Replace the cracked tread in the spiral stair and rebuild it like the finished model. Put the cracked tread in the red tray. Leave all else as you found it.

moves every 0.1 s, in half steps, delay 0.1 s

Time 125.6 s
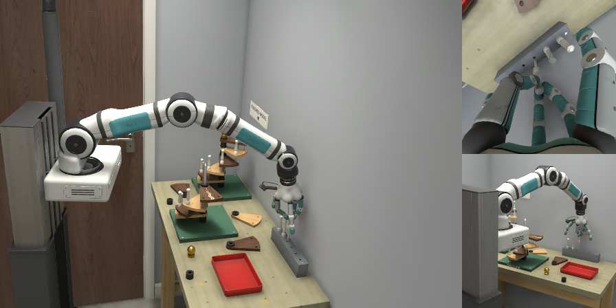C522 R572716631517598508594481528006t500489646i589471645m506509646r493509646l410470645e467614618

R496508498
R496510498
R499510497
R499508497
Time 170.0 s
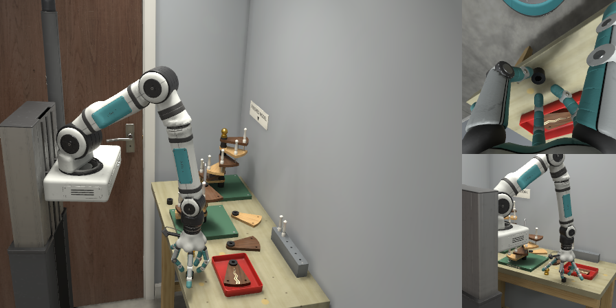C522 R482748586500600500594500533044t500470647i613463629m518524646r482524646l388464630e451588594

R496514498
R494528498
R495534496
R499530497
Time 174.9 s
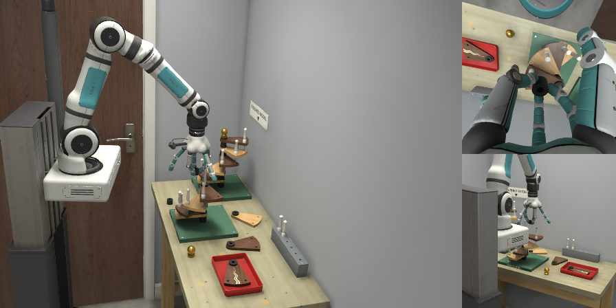C522 R482682660500600499535501594021t500485646i589471645m512517646r488516646l402468641e409559623

R529464584502478501500
R523474568503480499500
R514496543503484499500
R507514520502488501500
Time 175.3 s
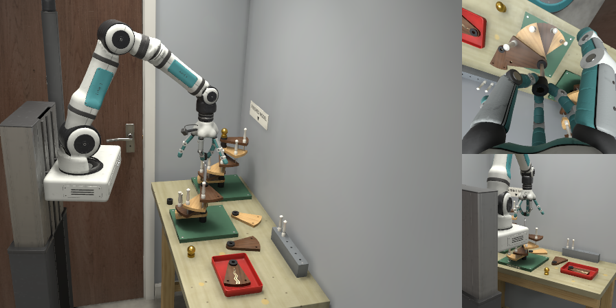C522 R487677675500600500522500598021t500485646i589471645m512517646r488516646l402468641e413561629

R502514505
R498504499501498498500
R497498497
hold
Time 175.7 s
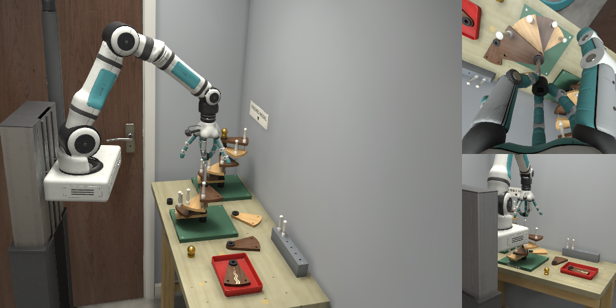C522 R488679676500600500518500598021t500485646i589471645m512517646r488516646l402468641e415562630

hold
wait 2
R498498495
hold
hold
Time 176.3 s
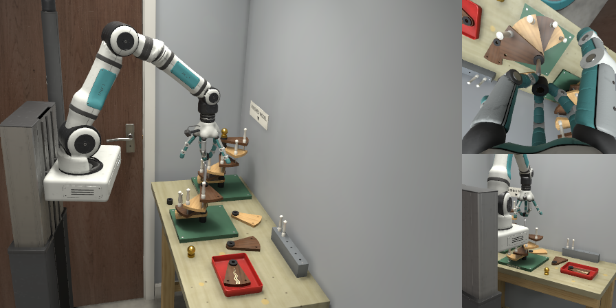C522 R488679676500600500518500598021t500485646i589471645m512517646r488516646l402468641e415562630

hold
R500506496
R501514494501500498500
R500520496
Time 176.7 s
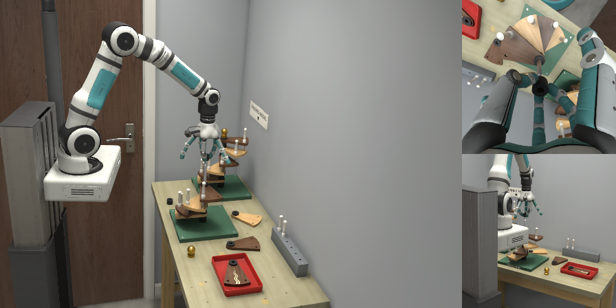C522 R488681676500600500518500598021t500485646i589471645m512517646r488516646l402468641e415562630

R497520497501500498500
R497518497
R499518497
R499520497
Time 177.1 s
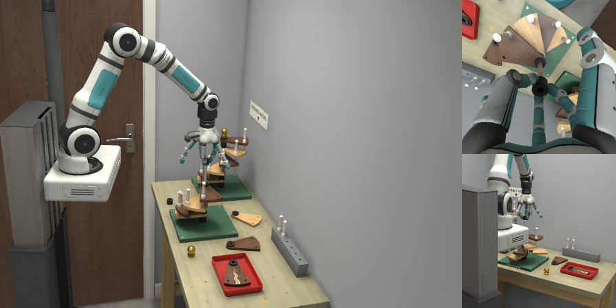C522 R488685675501600500518499598021t500485646i589471645m512517646r488516646l402468641e417563631

R498524499
R498536499
R497548497
R497554497
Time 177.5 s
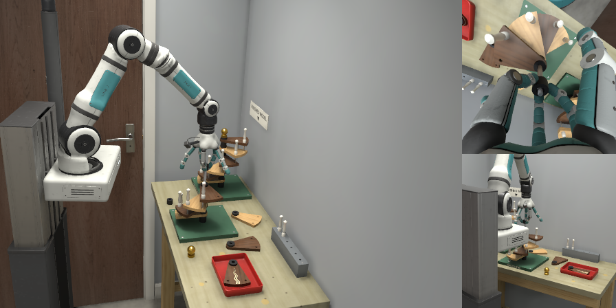C522 R488693676501600500518500598021t500485646i589471645m512517646r488516646l402468641e421566634

R497554497
R497550497
R499542497
R499530497
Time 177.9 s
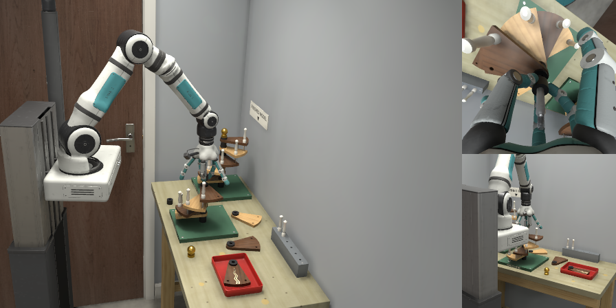C522 R488705676501600500518500598021t500485646i589471645m512517646r488516646l402468641e426570637

R497516497
R497506497
hold
hold
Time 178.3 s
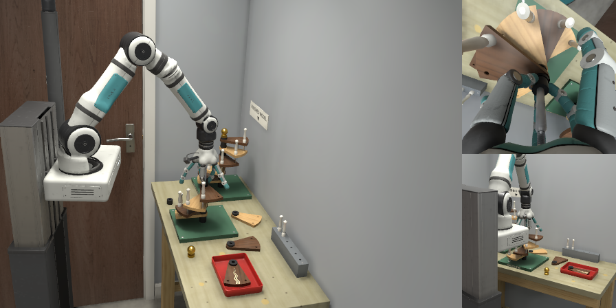C522 R488707676501600501518499598021t500485646i589471645m512517646r489516646l402468641e427570638

R497500497t500515492m490489493r510488492l499500499
Rt500505498m496496498r504496498
R497498497t500499500m500501500r499500500l499500500
hold
Rm500500499r500500499
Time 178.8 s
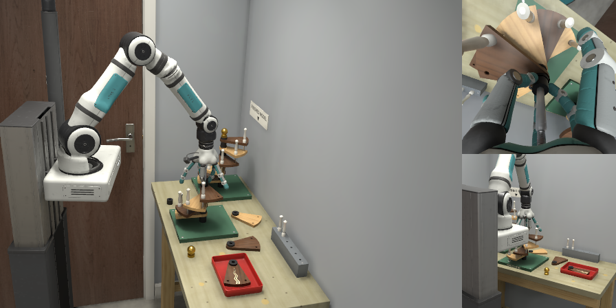C522 R488706676501600501518499598024t500483647i589471645m513518646r487517647l403469642e427570638

Rt500499499m500500499r500500499
Rt500497500m502502500r499502500l500499500
Rt500490500i508497496m504506500r496506500l495498496
R498498499t500490500i513496493m505507500r495507500l491497493
Rt500494500i513496492m503504500r497504500l491497493
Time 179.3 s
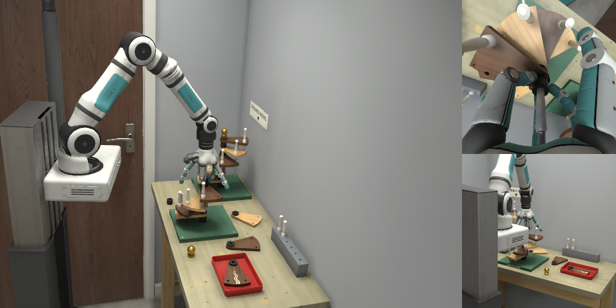C522 R488707675501600500518499598035t500476646i593470643m516522646r485521646l400467640e427570638

R498480499t500498500i513496491m501501501r500501500
R499456497i511496492m499498501r501499500l495499496
R499430497i508497493l496499496
R497414497i505498496l495499496
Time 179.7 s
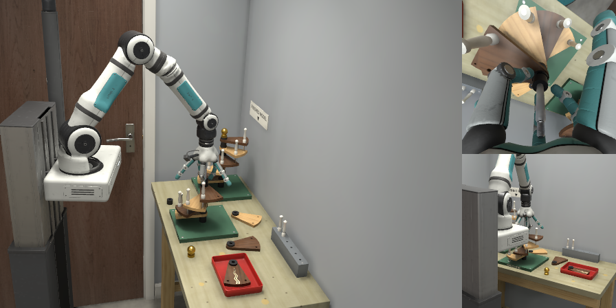C522 R488701676501600500518499598041t500473646i609464632m517524647r483523646l393465634e423567635

R499406497l495498495
R499410497t500498500m500501500r499501500
R506434501500506500500t500495500m502503500r497504500
R516464503500514500500t500492500m505506500r495507500l499500499
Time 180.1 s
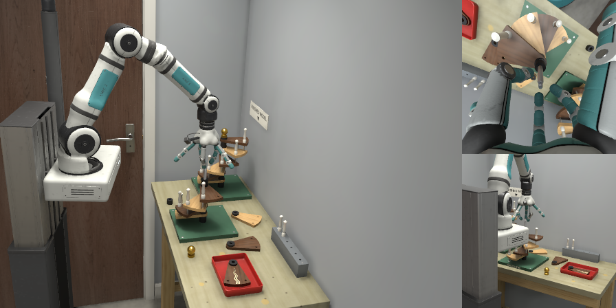C522 R488682676501600501518499598041t500472646i613463629m517523647r483523646l388463630e415562630

R537508509499522502500t500490500m506508500r494508500
R559546514499526502500t500489500m507509500r493509500
R573570518500528500500t500489500m507509500r493509500
R577576518501528498500t500489500m507510500r493510500
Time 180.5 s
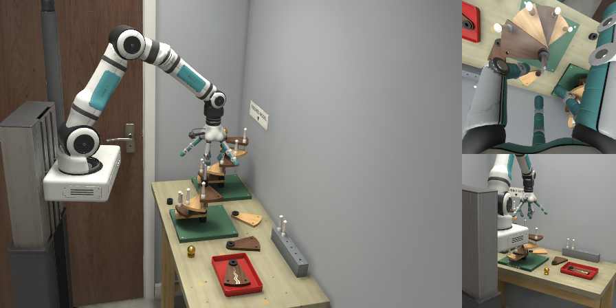C522 R498686678500600500534500594065t500459646i613463629m524532647r476532646l387463629e427569636

R577578518501528498500t500489500m507510500r493510500
R577578518500530500500t500489500m507510500r493509500
R579578518501530498500t500490500m506509500r494509500
R581578519501530498500
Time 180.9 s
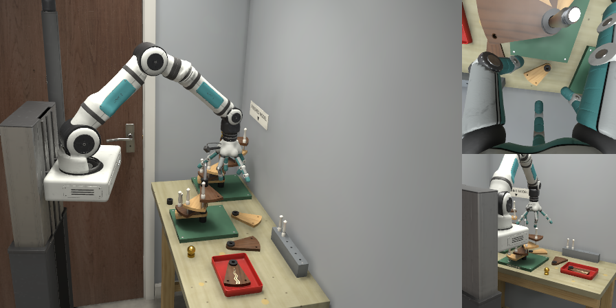C522 R515703683500600499554501584093t500445647i613463629m532544647r468544647l387463629e443585643

R579578518501530498500
R575578519503530499500
R567582516503530499500
R557588514501530498500
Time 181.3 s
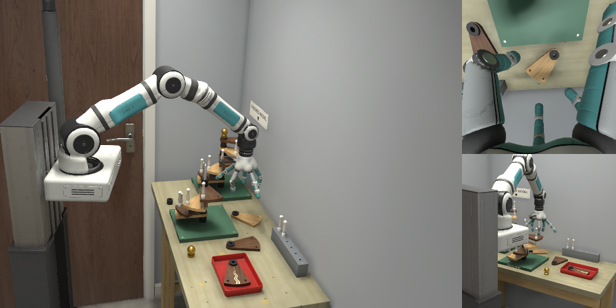C522 R532721687499600500571501570103t500440647i613463629m535548647r465548646l387463629e456608648

R542594509501530498500
R530594506501528498500
R516580503501524498500
R506558501502516496500
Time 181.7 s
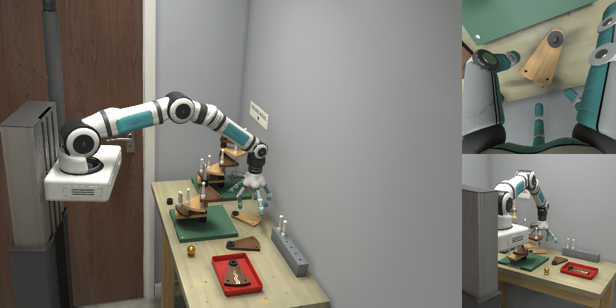C522 R541743689499600499586501552103t500440647i613463629m535548647r465548646l387463629e462629650

R500530500502508496500
hold
R499500497
R499498497
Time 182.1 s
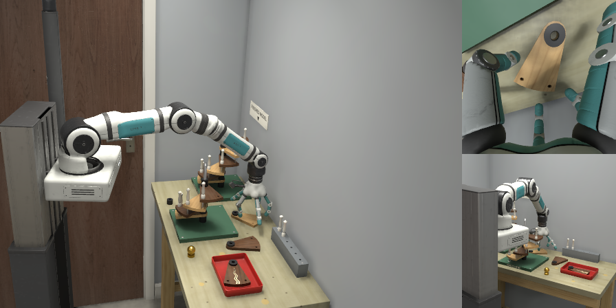C522 R541747690500600500587500549103t500440647i613463629m535548647r465548646l387463629e462632650

hold
R497506497500502500500
R497520497
R497528497
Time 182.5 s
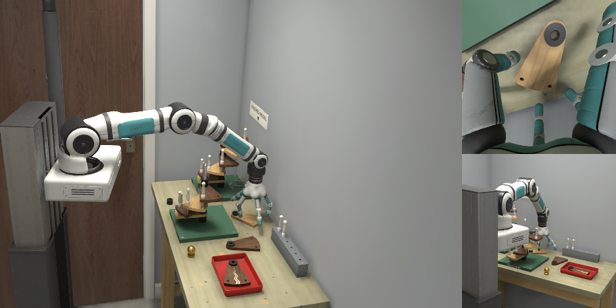C522 R541749689500600500588500548103t500440647i613463629m535548647r465548646l387463629e463634650

R499530497t500501500m500499500r501499500
R499524497t500505500m498496500r503496500
R496516498m497496500
R496506498t500505500m497496500r503496500
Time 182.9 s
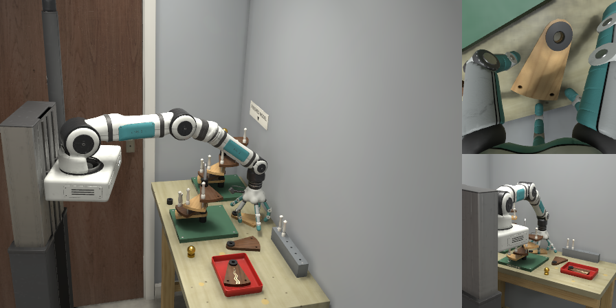C522 R542755689500600500588500548098t500443647i613463629m534546647r467546646l387463629e463639650

Rt500505500m497496500r503496500
Rt500505500m497496500r503496500
Rt500505500m497496500r503496500
R497502497t500505500m497496500r503496500
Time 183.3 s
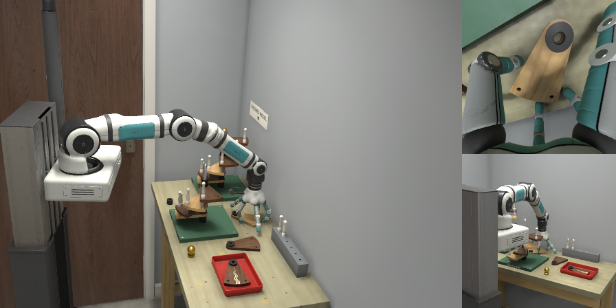C522 R542755689501600500588499548088t500449647i613463629m532544647r470542646l387463629e463639650

Rt500505500m497496500r503496500
R497504497t500505500m497496500r503496500
Rt500499500m497496500r499500500
R497506497t500499500m497496500r499501500
